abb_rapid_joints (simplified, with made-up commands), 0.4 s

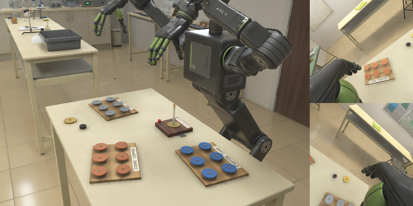R joints 139 30 -100 91 -80 86 -121, 482 -113 390, 0 0 -100, 100 0 0, 96, tips 15 -12 123, 21 106 124, 4 106 125, -13 107 122, -28 104 102. L joints 127 57 -80 114 94 -98 57, 410 222 346, 0 0 -100, -100 0 0, 96, tips 15 12 123, 21 -106 124, 4 -106 125, -13 -107 122, -28 -104 102. Torso joints 410. Base. Camera 906 1089 605, -43 -82 -39, -89 46 0
T_ROB_R: MoveAbsJ [139.2,30.4,-100.0,90.6,-79.6,86.1,-121.0], v10, fine, tool0;
T_ROB_R: g_MoveTo 96.0;
T_ROB_R: Set_thumb [14.9,-12.0,123.1];
T_ROB_R: Set_index [21.1,105.6,124.2];
T_ROB_R: Set_middle [3.9,106.3,125.3];
T_ROB_R: Set_ring [-12.5,106.7,121.6];
T_ROB_R: Set_little [-28.2,104.3,102.2];
T_ROB_L: MoveAbsJ [126.6,57.4,-80.4,114.5,93.7,-98.4,57.4], v10, fine, tool0;
T_ROB_L: g_MoveTo 96.0;
T_ROB_L: Set_thumb [15.1,12.0,123.1];
T_ROB_L: Set_index [21.1,-105.6,124.2];
T_ROB_L: Set_middle [4.0,-106.2,125.3];
T_ROB_L: Set_ring [-12.5,-106.9,121.5];
T_ROB_L: Set_little [-28.1,-104.4,102.2];
Set_torso [409.8];
Set_base [0.0,0.0,0.0];

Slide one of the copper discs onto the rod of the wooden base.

T_ROB_R: MoveAbsJ [139.0,30.5,-100.1,90.5,-79.7,86.0,-121.3], v20, fine, tool0;
T_ROB_L: MoveAbsJ [126.5,57.0,-80.5,114.2,93.6,-98.4,57.5], v20, fine, tool0;
Set_base [2.6,-3.6,0.2];
